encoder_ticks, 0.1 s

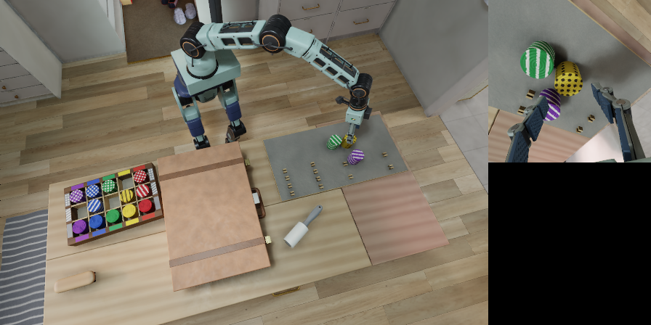R joints -40 61 1 52 -3 50 6, 608 478 116, 24 17 -96, -58 82 0, 78. Torso joints 424. Base. Camera 888 -196 1116, -34 16 -93, 44 90 -1
1593,2737,2054,2637,2017,2622,2121,78,424,0,0,2048

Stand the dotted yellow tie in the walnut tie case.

1595,2741,2057,2639,2019,2612,2118,78,424,0,0,2048
